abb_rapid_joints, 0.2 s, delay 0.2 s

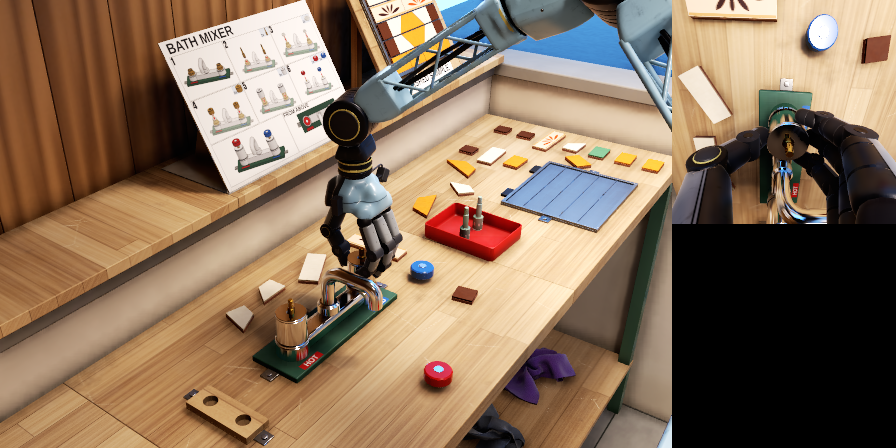R joints 39 51 40 91 -38 55 -165, 761 -162 93, -5 0 -100, -100 1 5, 45, tips 0 -31 175, 30 22 176, 0 38 179, -30 22 176. Torso joints 574. Camera 111 793 820, 52 -70 -49, -81 -59 -2
MoveAbsJ [39.0,50.8,39.8,91.4,-37.8,55.0,-164.8], vmax, fine, tool0;
g_MoveTo 45.3;
Set_thumb [0.0,-31.0,175.3];
Set_index [30.3,22.4,176.4];
Set_middle [0.0,37.6,179.3];
Set_ring [-30.3,21.9,176.1];
Set_torso [574.3];

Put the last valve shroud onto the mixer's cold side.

MoveAbsJ [35.1,47.4,32.3,93.1,-30.4,49.8,-135.1], vmax, fine, tool0;
g_MoveTo 30.7;
Set_thumb [0.0,-23.6,173.3];
Set_index [30.3,23.9,176.3];
Set_middle [0.0,21.1,175.3];
Set_ring [-30.3,24.0,176.1];
